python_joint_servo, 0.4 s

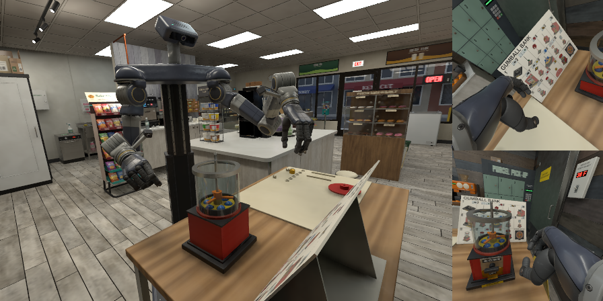R joints 56 9 -49 105 44 -52 -3, 536 -147 1086, 35 55 -76, 92 -6 38, 8, tips 17 31 106, 18 64 108, 7 43 74, -10 40 66, -21 39 59. L joints 43 61 -49 84 45 -87 19, 594 263 1170, -5 -10 -99, -100 1 5, 54, tips 15 -13 124, 24 -81 125, 6 -82 125, -10 -40 66, -22 -39 60. Torso joints 748. Base. Camera 1130 -170 1314, -91 35 -22, 37 93 -4
right.servo_j([0.979, 0.155, -0.853, 1.828, 0.773, -0.911, -0.050])
right.gripper.move(0.008)
right.move_thumb(0.017, 0.031, 0.106)
right.move_index(0.018, 0.064, 0.108)
right.move_middle(0.007, 0.043, 0.074)
right.move_ring(-0.010, 0.040, 0.066)
right.move_little(-0.021, 0.039, 0.059)
left.servo_j([0.746, 1.067, -0.848, 1.472, 0.787, -1.526, 0.328])
left.gripper.move(0.054)
left.move_thumb(0.015, -0.013, 0.124)
left.move_index(0.024, -0.081, 0.125)
left.move_middle(0.006, -0.082, 0.125)
left.move_ring(-0.010, -0.040, 0.066)
left.move_little(-0.022, -0.039, 0.060)
torso.move(0.748)
base.move(0.000, 0.000, 0.000)

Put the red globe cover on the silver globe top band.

right.servo_j([0.978, 0.156, -0.853, 1.828, 0.772, -0.911, -0.047])
right.move_thumb(0.018, 0.030, 0.106)
right.move_little(-0.021, 0.040, 0.059)
left.servo_j([0.961, 1.004, -0.850, 1.508, 0.790, -1.505, 0.231])
left.move_thumb(0.015, -0.012, 0.124)
left.move_index(0.023, -0.082, 0.125)
